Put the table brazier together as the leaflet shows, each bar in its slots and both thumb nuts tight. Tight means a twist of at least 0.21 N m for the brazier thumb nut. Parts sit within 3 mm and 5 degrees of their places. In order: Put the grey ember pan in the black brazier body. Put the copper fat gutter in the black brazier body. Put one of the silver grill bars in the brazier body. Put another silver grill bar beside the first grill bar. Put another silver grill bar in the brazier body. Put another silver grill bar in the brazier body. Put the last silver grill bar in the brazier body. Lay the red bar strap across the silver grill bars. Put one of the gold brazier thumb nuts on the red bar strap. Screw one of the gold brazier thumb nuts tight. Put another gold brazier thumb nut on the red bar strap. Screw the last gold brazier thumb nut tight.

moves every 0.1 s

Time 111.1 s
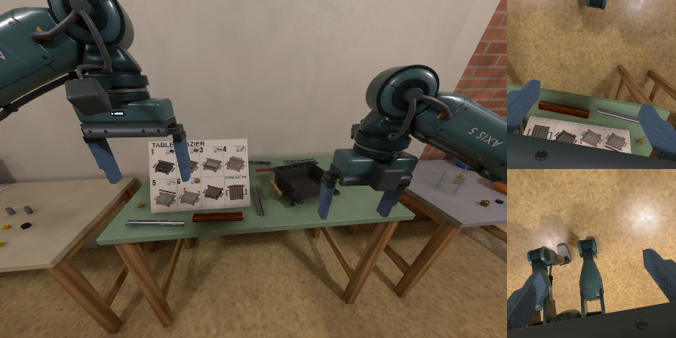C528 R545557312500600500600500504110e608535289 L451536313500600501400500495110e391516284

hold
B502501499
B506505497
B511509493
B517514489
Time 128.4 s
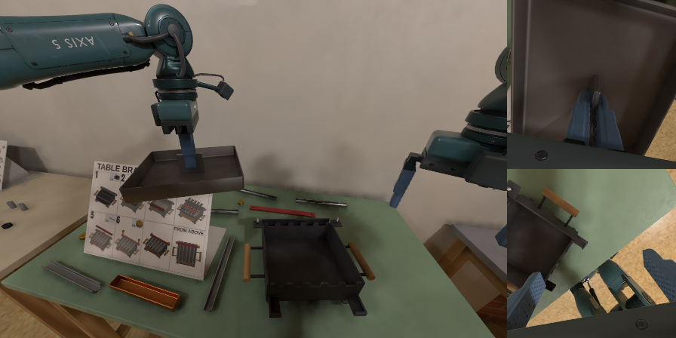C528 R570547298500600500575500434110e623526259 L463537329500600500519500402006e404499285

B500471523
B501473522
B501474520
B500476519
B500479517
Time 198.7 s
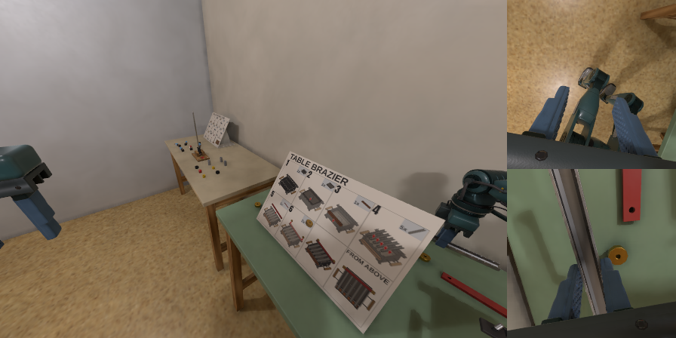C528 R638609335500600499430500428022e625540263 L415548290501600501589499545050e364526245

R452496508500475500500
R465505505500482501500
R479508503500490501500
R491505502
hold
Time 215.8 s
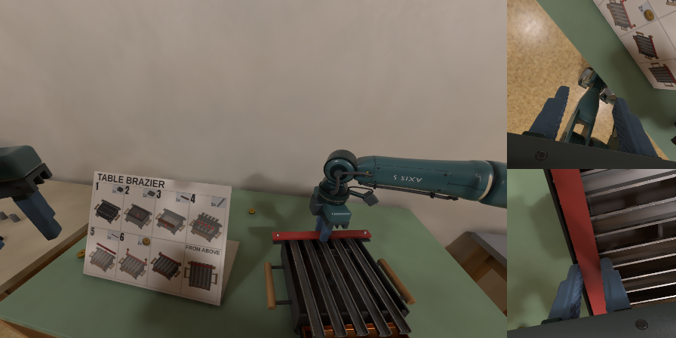C528 R545596332500600499503499400022e606531290 L415548290501600501589499545050e364526244

hold
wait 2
R500498500
R500497500
R501497500
R501499500
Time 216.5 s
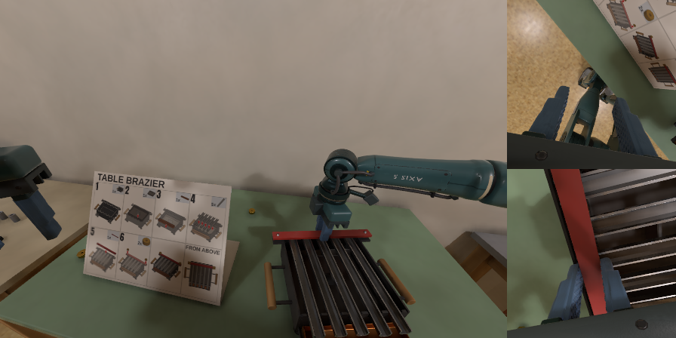C528 R545596332500600499503499400022e606531290 L415548290501600501589499545050e364526245

R500501500
R500504500
R500505500
R500505500
R500503500
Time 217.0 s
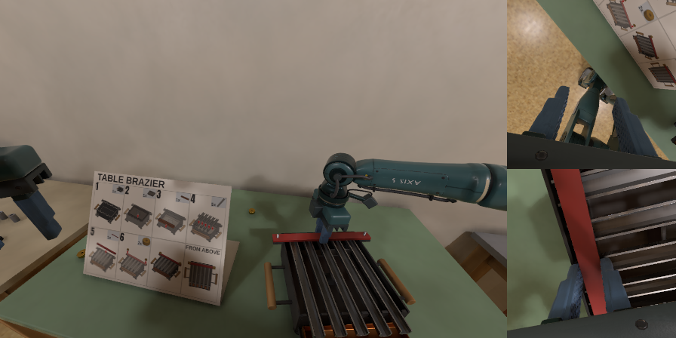C528 R545598332500600499503499400022e606532290 L415548290501600501589499545050e364526245

hold
R500499500
hold
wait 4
R500500500500500500514
hold
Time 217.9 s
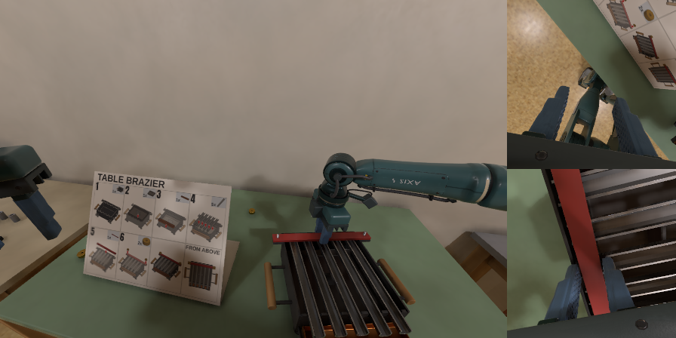C528 R545598332500600499503499400030e606532290 L415548290501600501589499545050e364526245

hold
hold
R500498500 L500497500
R500491500 L498488501500497500500
R500482499500501499514 L494481505500494500500e503489501
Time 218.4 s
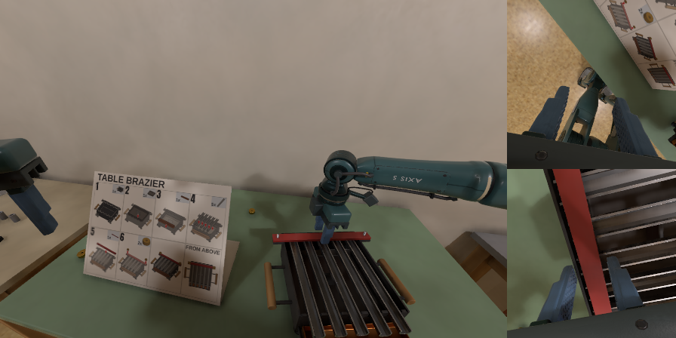C528 R545595332500600499503499400036e606532290 L414545290501600501588499548050e364525245

R503469496 L483484514500491500500e503487497
R506459491 L472492523500488500500e501492496
R513456482 L465506528500484500500e499501498
R519458474500501499500 L463518529500482501500e498507500
R523460469500503499500 L464523529500481501500e498509501
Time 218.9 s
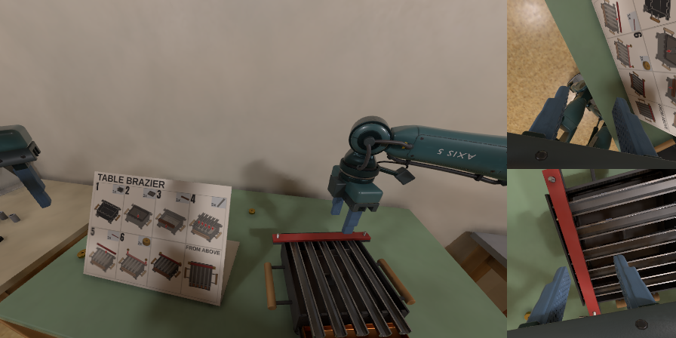C528 R552574323501600500501500400050e611525283 L398547303501600501572499569050e365523244

R524461467500505499500 L465523528500481500500e499507503
R525462466499506499500 L465523528500481501500
R525463466499507500500 L465523528501481501500
R525464466499507500500 L465524529501481501500
R524467467499506499500 L463525530500481501500
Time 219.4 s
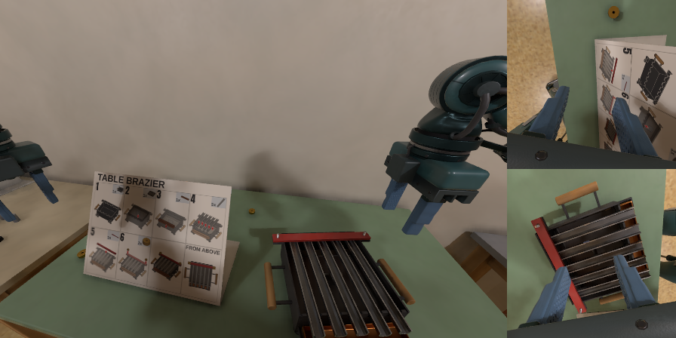C528 R564554305501600500489500401050e621523267 L380559319501600500543499590050e365526248

R520479473499505499500 L462527531500483500500
R515492480 L463530530501485500500
R508498490 L468537527501491501500
R502500497500501500500 L474544522501496501500e505505516
L481551516
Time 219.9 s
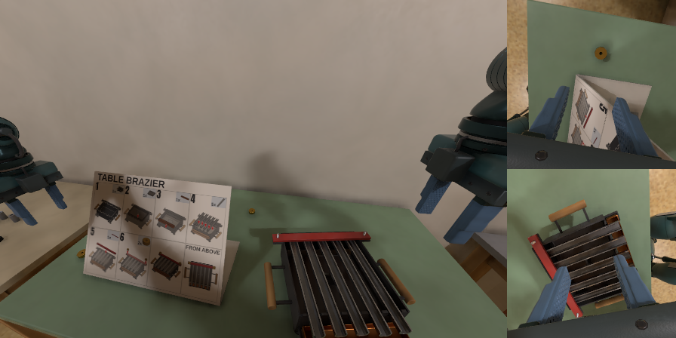C528 R570549298501600500485500401050e625525259 L362577333501600500525499597050e368527257

R500500500 L487554511
L492555506
L496553504
L498545502
L500533501
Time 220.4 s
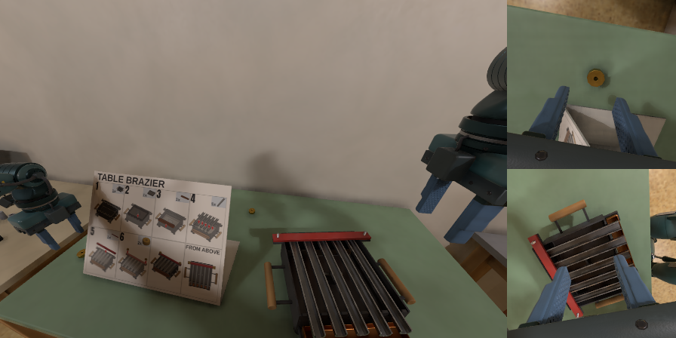C528 R570549298501600500485500401050e625526259 L359604335500600501525499597050e369535262

L500517500
hold
hold
hold
L501511503
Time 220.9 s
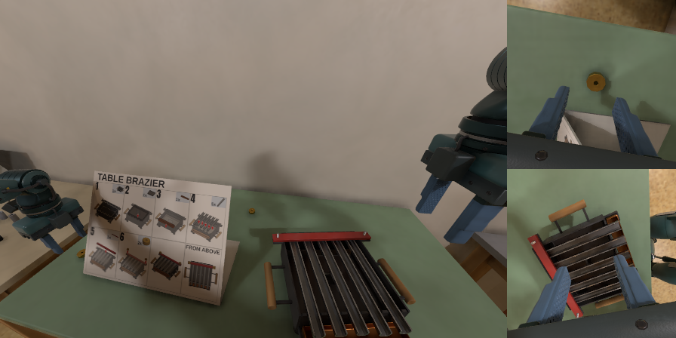C528 R570549298501600500485500401050e625526259 L359607336500600501525499597050e369536262

L501522506500499500500
L500528504
L500527502
L500522500500500500500
L500515500
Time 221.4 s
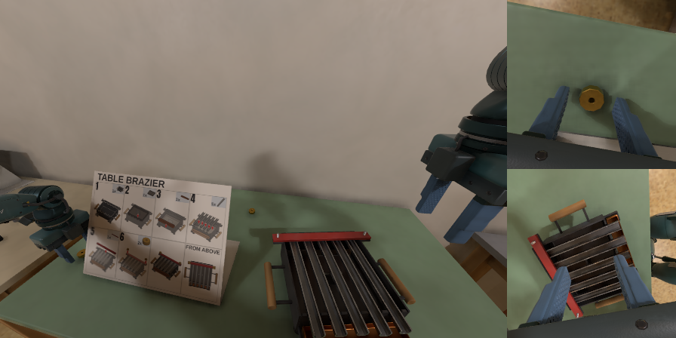C528 R570549298501600500485500401050e625526259 L359620337500600501524499597050e371541266

L500508500
hold
hold
hold
L500499500500500500460
L500500500500500500460
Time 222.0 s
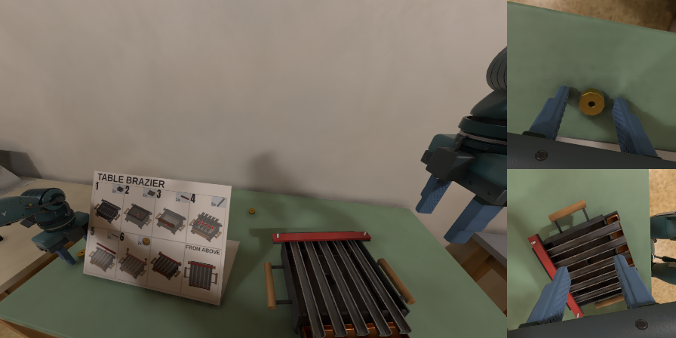C528 R570549298501600500485500401050e625526259 L359621337500600501525499597047e371542267

L500500500500500500460
L500500500500500500462
hold
hold
L500496500
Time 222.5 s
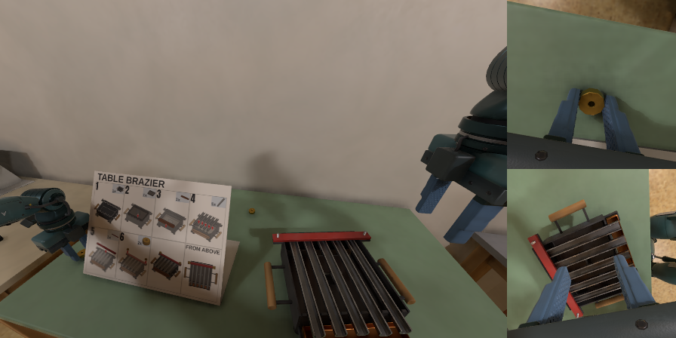C528 R570549298501600500485500401050e625526259 L359621337500600501525499597027e371542267

L500488500
L500477500500501500500e499487498
L501465500500503500500e497485495
L502456499499505500500e497485492
L502450498499506500500e497485490
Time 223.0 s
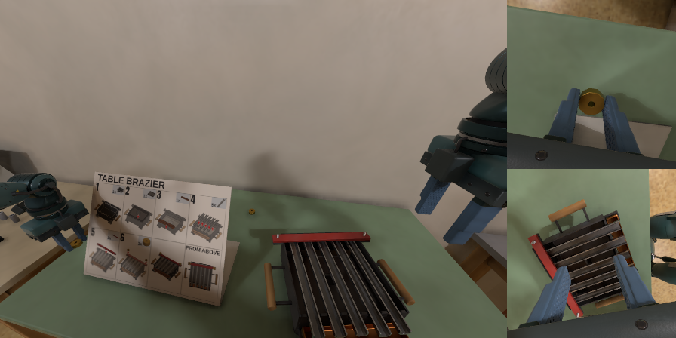C528 R570550298501600500485500401050e625526259 L360607337500600501529499596027e370536264

L505448497500507500500e497484491
L508447496500508500500
L511448493499508500500
L515449491499509500500
L520453487500509500500
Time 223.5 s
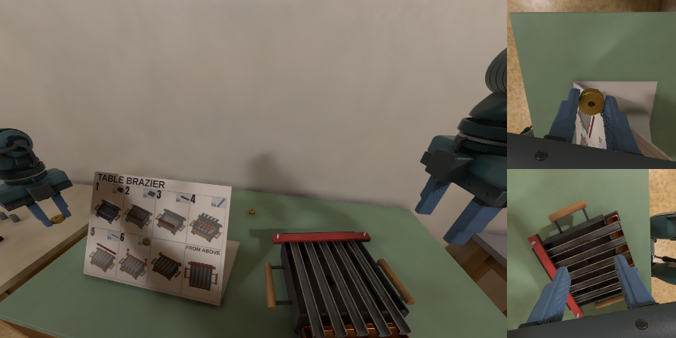C528 R570550298501600500485500401050e625526259 L365579334500600501543499590027e368528259

L526457484500509500500
L532463481500510499500
L539472479499510499500
L543481477499510500500e498494489
L547488477499511500500
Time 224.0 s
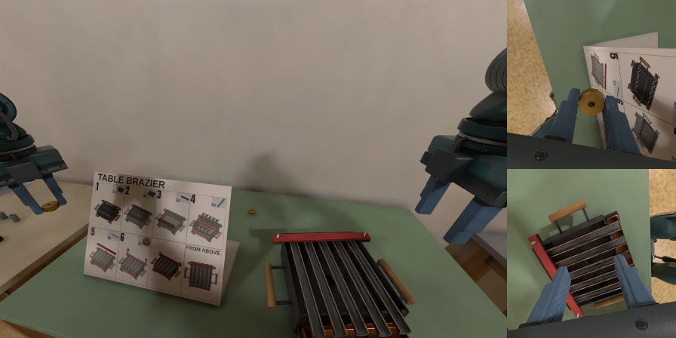C528 R570550298501600500485500401050e625526259 L383561323500600501559499581027e367525252

L549493478499511499500
L551498479500511499500
L552500481500511499500
L553501484499511499500
L554501487499511499500e509486515
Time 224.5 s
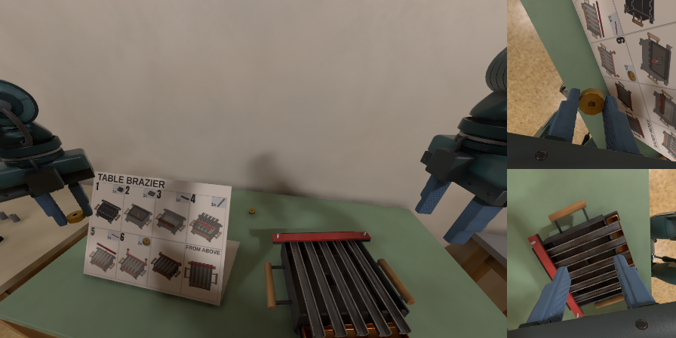C528 R570550298501600500485500401050e625526259 L410559312499600501574500567027e367522253

L554501490499511499500e513483520
L555501492500511499500e516482523
L556502494500511499500e520482527
L556501497500511498500e525481530
L556501500499511498500
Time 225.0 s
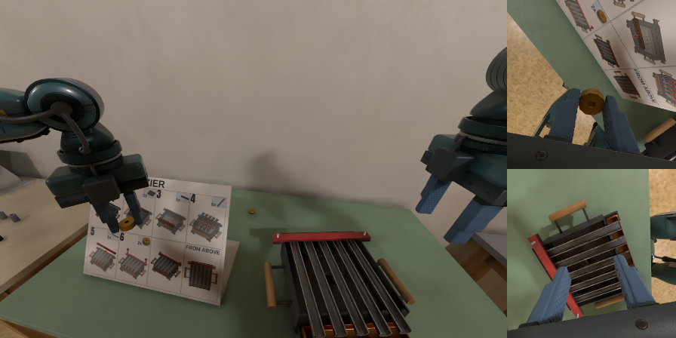C528 R570549298501600500485500401050e625526259 L439559308499600501586500550027e377512266

L556501503500511499500
L556501506500511499500
L555501509500511499500
L554501511500510499500e544489530
L554501513500510499500e547491527
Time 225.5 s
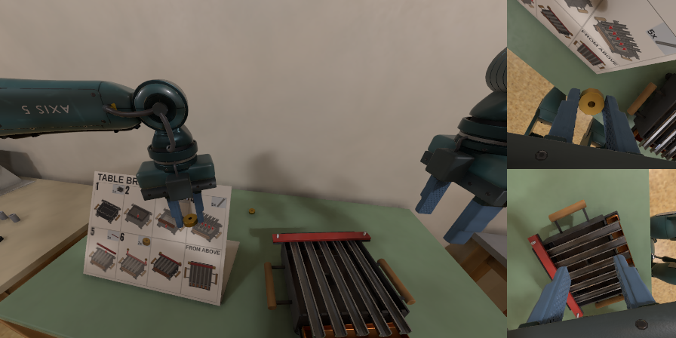C528 R570550298501600500485500401050e625526259 L468559311500600501595500532027e398505284

L553502516500510499500
L552503518500509499500
L551504520500509499500
L550507521501509499500
L549511522501508499500
